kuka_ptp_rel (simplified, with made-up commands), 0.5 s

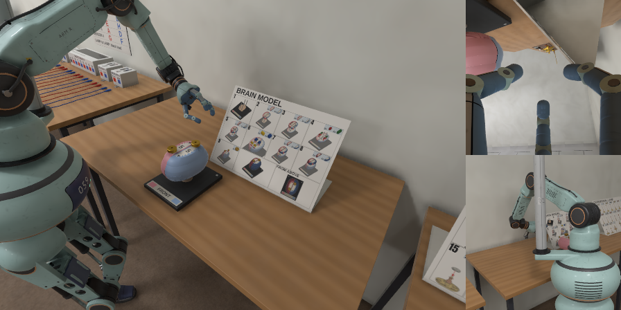R joints -51 56 89 -67 81 104, 468 252 168, 53 -74 -41, 75 19 64, 55, tips 0 -36 146, 31 18 146, -31 18 147. Torso joints 311. Base. Camera 425 -616 598, 14 80 -58, 99 -15 4

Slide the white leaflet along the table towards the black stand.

PTP_REL {A1 -0.02, A2 11.37, A3 -11.39, A4 -4.82, A5 8.25, A6 -11.46}
GRIP(55.8)
